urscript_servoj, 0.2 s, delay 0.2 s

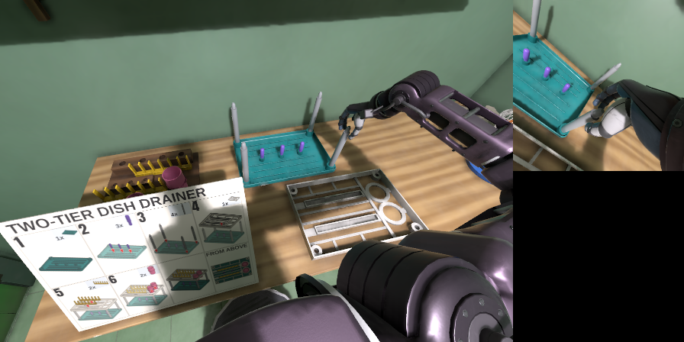R joints 120 101 -113 106 -105 63 -160, 406 -480 190, 0 1 -100, 98 -20 0, 32, tips 13 17 105, 20 62 105, 5 61 105, -8 34 55, -18 33 49. Torso joints 708. Base. Camera 118 -36 563, 56 -27 -78, -43 -90 0
servoj([2.0953, 1.7614, -1.9667, 1.8493, -1.8285, 1.0934, -2.7939])
rq_move(154)
set_thumb([0.013, 0.017, 0.105])
set_index([0.020, 0.062, 0.105])
set_middle([0.005, 0.061, 0.105])
set_ring([-0.008, 0.034, 0.055])
set_little([-0.018, 0.033, 0.049])
set_torso([0.708])
set_base([0.000, 0.000, 0.0000])

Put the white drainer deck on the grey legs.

servoj([2.1189, 1.8012, -1.8137, 2.0442, -1.7844, 1.2810, -2.7523])
rq_move(17)
set_thumb([0.013, -0.005, 0.105])
set_index([0.020, 0.083, 0.105])
set_middle([0.005, 0.084, 0.105])
set_ring([-0.008, 0.034, 0.056])
set_little([-0.018, 0.032, 0.050])
set_base([0.000, 0.000, 0.0001])
